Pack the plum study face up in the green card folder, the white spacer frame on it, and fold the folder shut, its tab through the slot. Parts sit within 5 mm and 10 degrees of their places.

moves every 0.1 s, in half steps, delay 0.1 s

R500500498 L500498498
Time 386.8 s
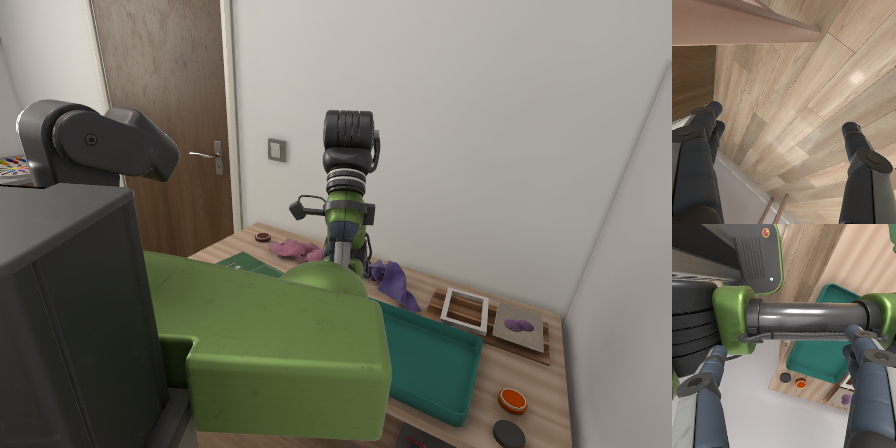C524 R507580373500600501501499600126t500426646i512574647m488574647e511601428 L346730459484588545495545411126t500575645i512426647m488426647e380683367

R488500503496502506500 L502490496506494498500
R469500508489504515500 L505478492516484495500
R443498516482506525500 L507464487523472492500
R418496524478512534500 L509456483527466492500
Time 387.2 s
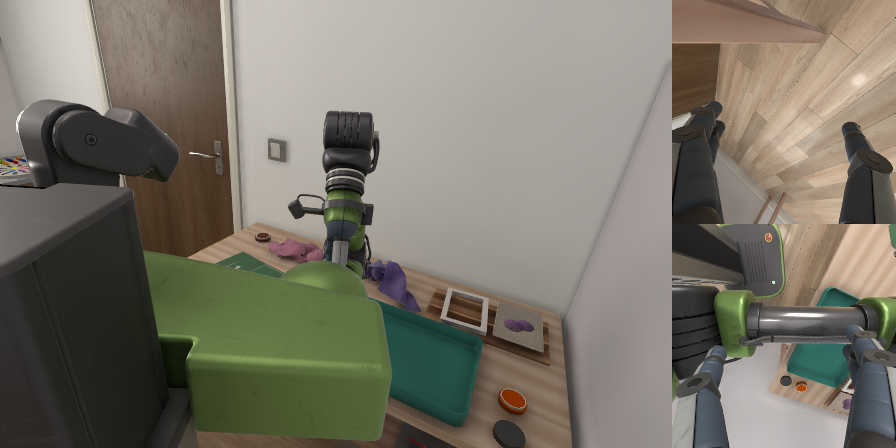C524 R504581374496600498500502600126t500425646i512574647m488574647e511603428 L346729458483586548500549413126t500575645i512426647m488426647e380683366

R398494532479516540500 L511450481529464490500
R388492536481518546500 L512448477529464488500
R381486539487520547500 L514446473529464486500
R377482543494522549500 L516444469529466484500
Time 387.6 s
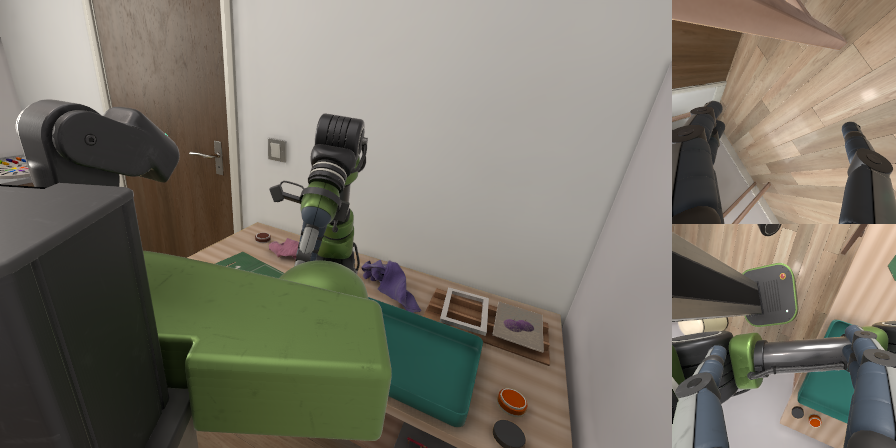C524 R488580379475596488506514599126t500425646i512574647m488574647e505610427 L348721456477579557520561423126t500575645i512426647m488426647e382686358

R375476545500522548500 L518440467529466484500
R375472547504524548500 L519438462527466482500
R379468551508526548500 L521436458527464480500
R382466555511526545500 L523436454524466478500
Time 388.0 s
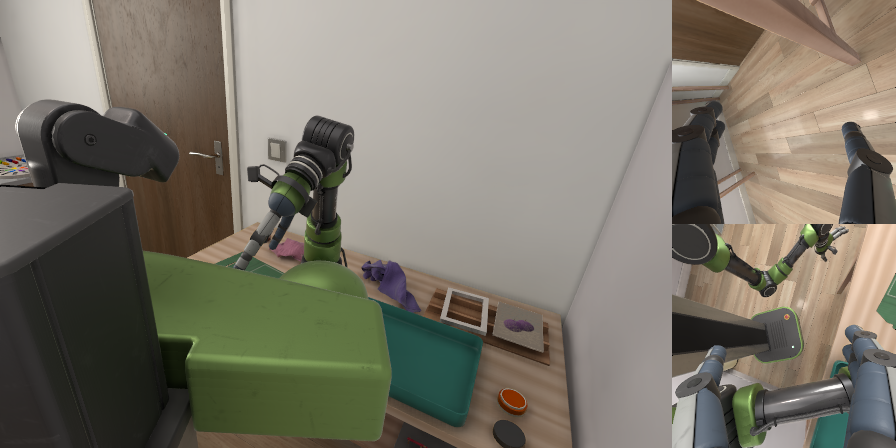C524 R468576386450586491514518597126t500425646i512574647m488574647e498614427 L350711451472572564539569439126t500575645i512426647m488426647e385688350

R392464558513526543500 L524434452524466478500
R402466559513526539500 L526434450522468478500
R422470552510524531500 L525442454520472478500
R443478542508518523500 L521454462515480483500
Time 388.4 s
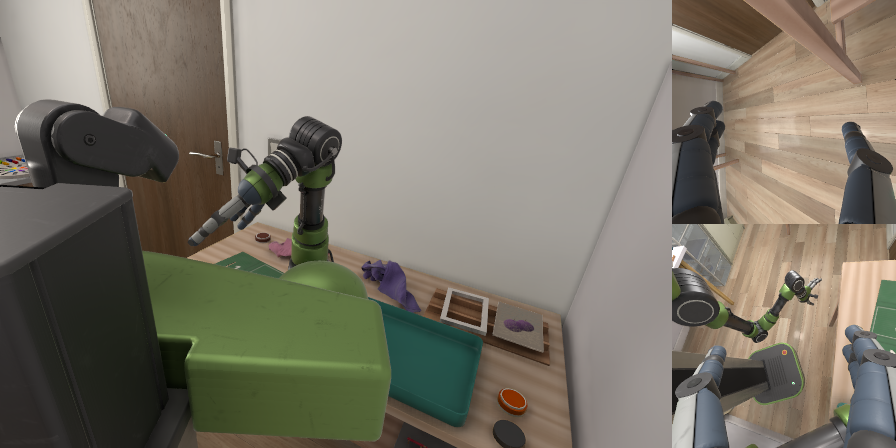C524 R450570396432573504523517596126t500425646i512574647m488574647e491616426 L354701443468567567557570458126t500575645i512426647m488426647e388689341

R464486527505512516500 L514470475509488489500
L509484485506494494500
L504494494
hold
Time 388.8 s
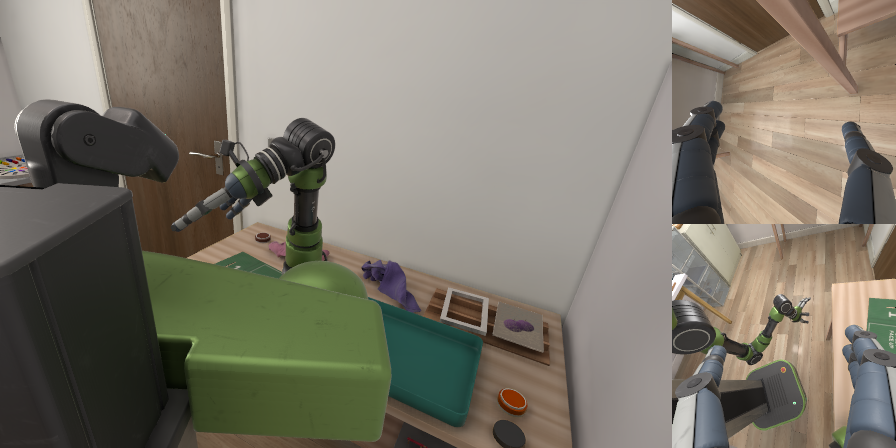C524 R444568401427567510528516595126t500425646i512574647m488574647e488618425 L356696439467565569565568466126t500575645i512426647m488426647e389689336

hold
hold
hold
hold
R502498496
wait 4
R502494498 L500494498
R502486498e500490500 L500486498e500486500
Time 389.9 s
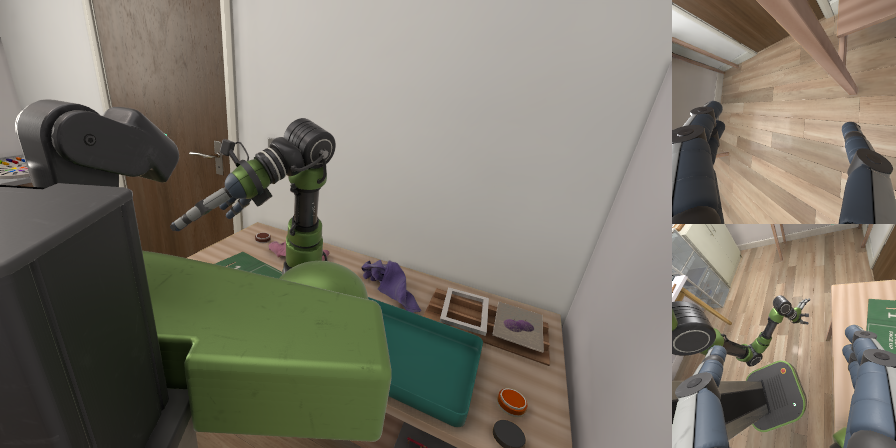C524 R444568400426567511528516595126t500425646i512574647m488574647e488618425 L356696439468565569565568466126t500575645i512426647m488426647e389689336

R502474498e500478500 L500474498e500474500
R500464496e500466498 L502462498e500460500
R500454496e500456498 L502452498e500452500
R500444496e500446500 L502442498e498446504
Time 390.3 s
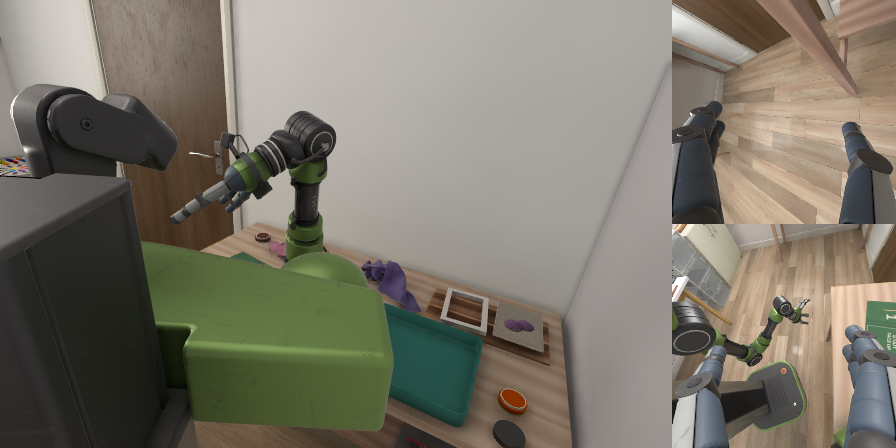C524 R444564400426567511528516595126t500425646i512574647m488574647e488615425 L356692439468565569565568466126t500575645i512426647m488426647e389686336

R502432498e500436502 L500432500e497444508
R502432498e500434502 L500432500e497444508
R502436498e502438502 L500436498e498444506
R502442498e500444500 L500442498e500444502
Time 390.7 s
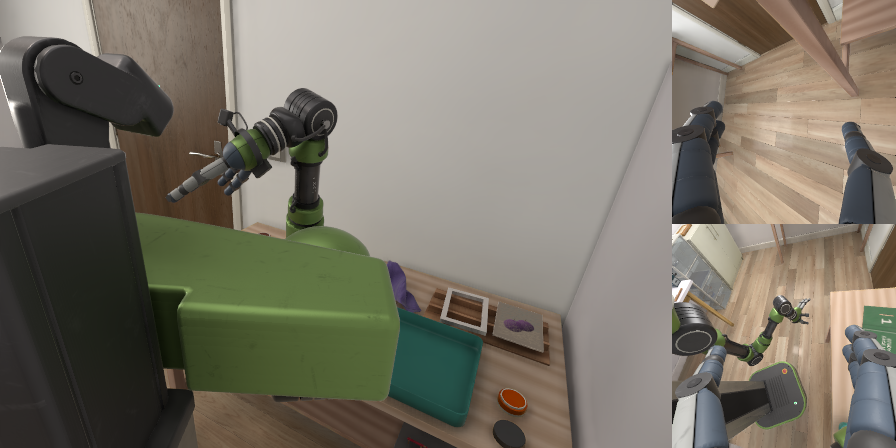C524 R444554400426567510528516595126t500425646i512574647m488574647e488605425 L356682439468565569565568466126t500575645i512426647m488426647e389677336

R500442498e500446500 L500442498e500444500
R500442498e500444500 L500442498e500444502
R500444498e500448500 L502444498e500444502
R502446498e502450500 L502446498e500444500
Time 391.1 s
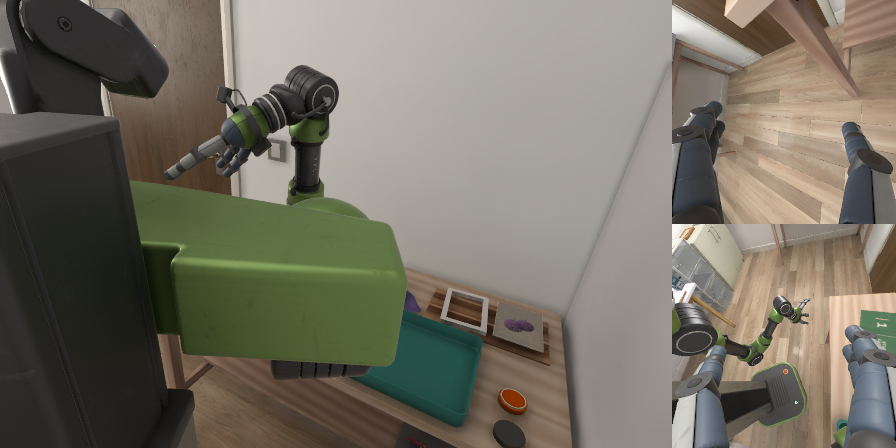C524 R444544400426567511528516595126t500425646i512574647m488574647e488596425 L356673439468565569565568466126t500575645i512426647m488426647e389668336

R502444498e502448500 L502442500e500444502
R502444496e502448500 L500444500e500444502
R502442496e500444500 L500440500e498444504
R500444496e500446500 L500442498e500444502
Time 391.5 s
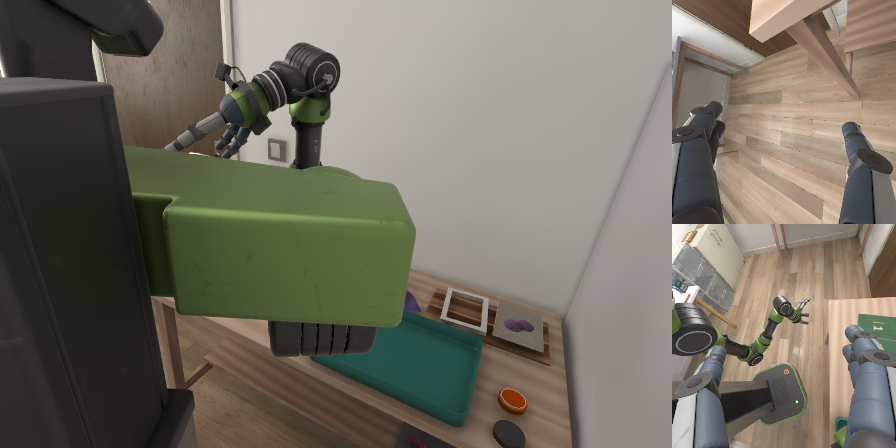C524 R444536400426567511528516595126t500425646i512574647m488574647e488587425 L356664439468565569565568466126t500575645i512426647m488426647e389660336

R500444498e500448500 L500444498e500444500
R500442498e500446500 L500442498e500444500
R502444498e502448500 L500444498e500444500
R502442498e502446500 L502442498e500444502
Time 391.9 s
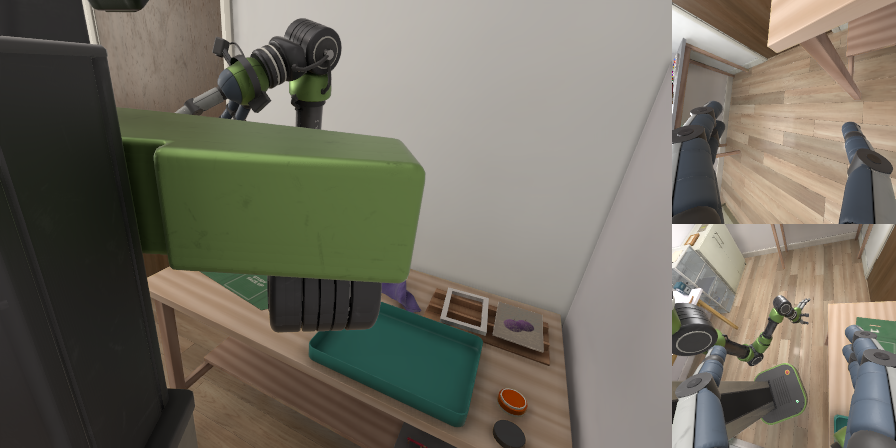C524 R444527400426567511528516595126t500425646i512574647m488574647e488578425 L356655439468565569565568466126t500575645i512426647m488426647e389651337

R502444498e502446500 L502442498e500444502
R502442498e500446500 L502442498e500444502
R502444496e500446500 L500442498e500444502
R502444496e500448500 L500444498e500444500
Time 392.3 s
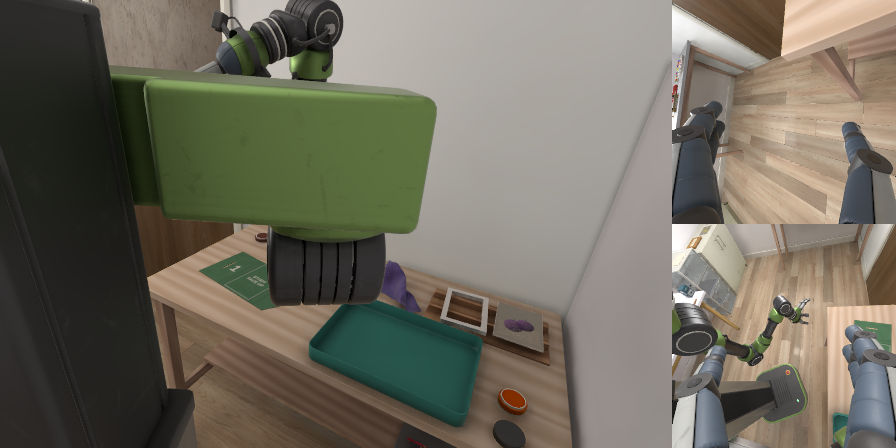C524 R444518401426567511528516595126t500425646i512574647m488574647e488569425 L356646439468565569565568466126t500575645i512426647m488426647e389642336

R502444496e500448500 L500444498e500444500
R500442498e500446500 L502442498e500444502
R500442498e500446500 L502442498e500444502
R500444498e500448500 L502444498e500444502
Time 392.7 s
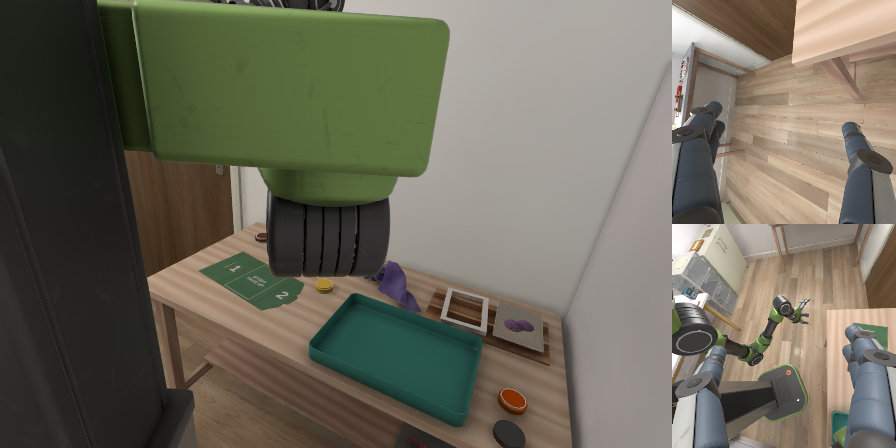C524 R444508400426567511528516595126t500425646i512574647m488574647e488558425 L356636439468565569565568466126t500575645i512426647m488426647e389631336

R502446498e502450498 L500446500e500444500
R502452498e502456498 L500452500e502444498
R502460496e502464496 L500460498e502448496
R502472496 L500472498e502462496
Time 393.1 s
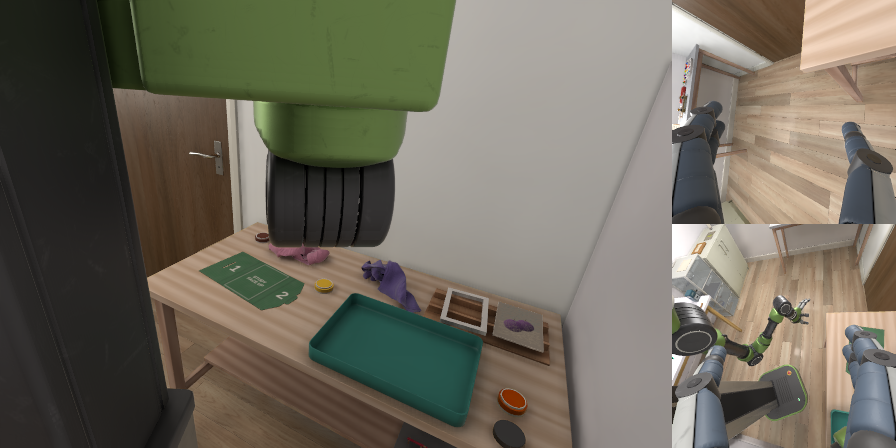C524 R444500401426567511528516595126t500425646i512574647m488574647e488550425 L356628439468565569565568466126t500575645i512426647m488426647e389622336

hold
L502492498
hold
hold
B501500498
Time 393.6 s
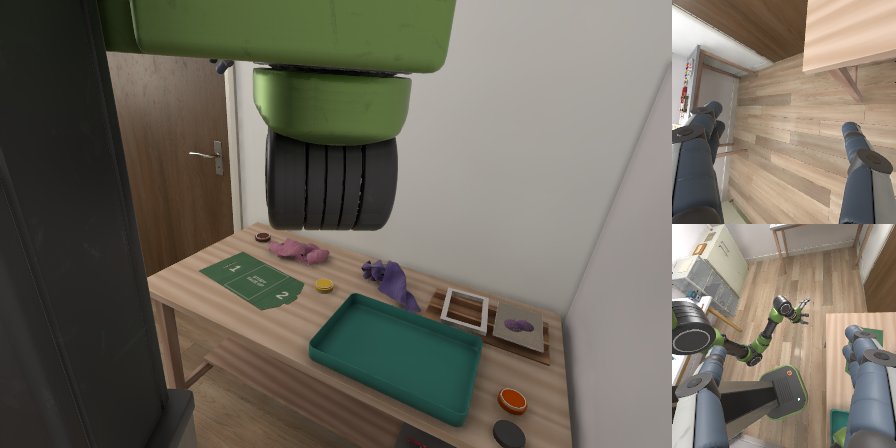C524 R444498400426567511528516595126t500425646i512574647m488574647e488548425 L356627439468565569565568466126t500575645i512426647m488426647e390619335

L500496498 B504499492
B509497481
B515495470
B520493459
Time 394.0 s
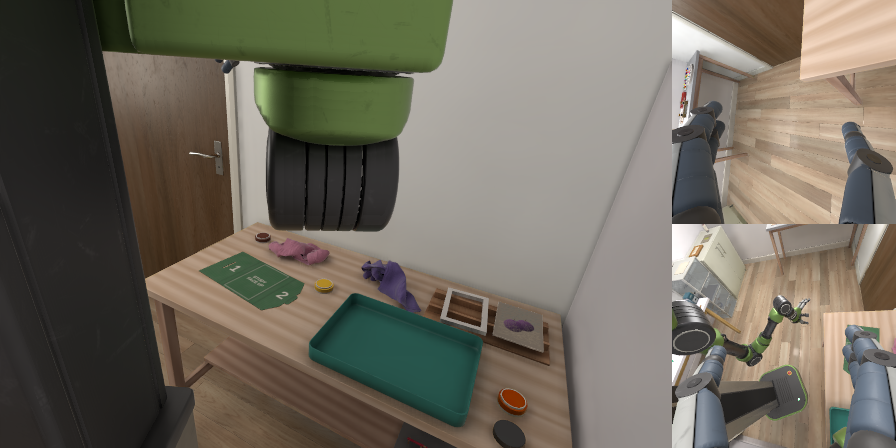C524 R447498402427567513532516594126t500425646i512574647m488574647e491548425 L361626444470565570564568464126t500575645i512426647m488426647e391619338

B525492450
B529490441
B532488434
B535487427
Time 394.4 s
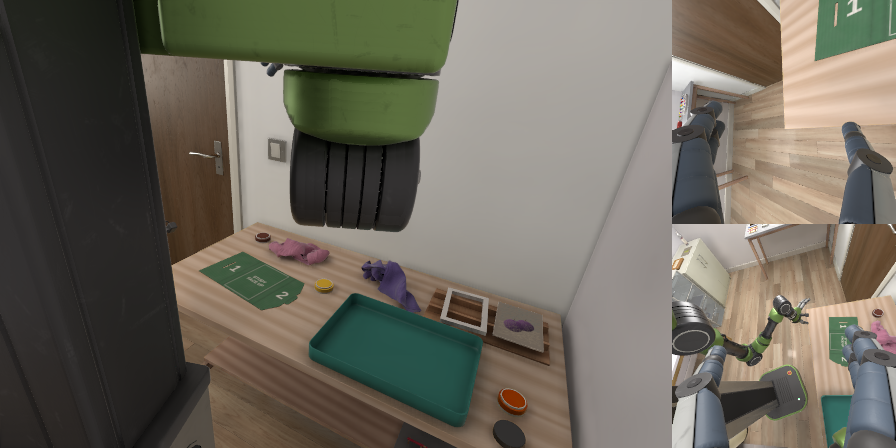C524 R467498413430567526548516586126t500425646i512574647m488574647e516548428 L390627470483565574556568453126t500575645i512426647m488426647e401619361

B537486422
B539485419
B540485417
B540485416
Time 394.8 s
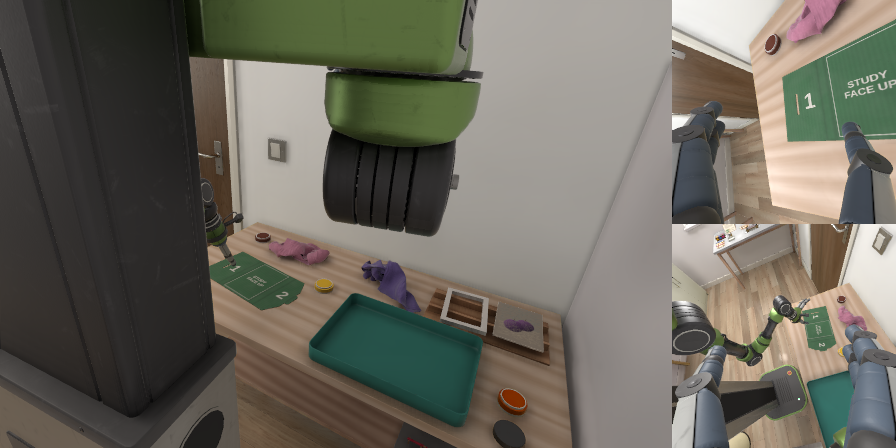C524 R492498420437567539564516575126t500425646i512574647m488574647e539548425 L428626491498565576546568443126t500575645i512426647m488426647e414619379

B540485417
B539485419
B537486423
B534487428
